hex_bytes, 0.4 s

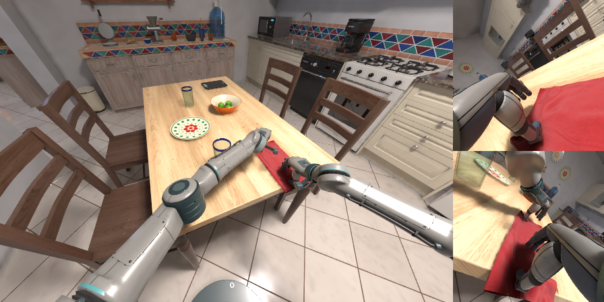R 261 520 408, -7 97 24, -22 -25 94, 53, tips 15 12 118, 21 80 123, 4 80 123, -13 80 119, -28 82 106. L 203 512 607, 19 90 38, -41 43 -81, 56, tips 13 -9 118, 21 -80 123, 4 -80 123, -13 -80 119, -28 -81 106. Camera 539, 0 69 73, 100 0 0

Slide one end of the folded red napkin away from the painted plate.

7C882D6F283E80F7EA58B7FE81380A80080080080080080080080080080080080080580480180080080052180C802805800800800800800800800800800800800800
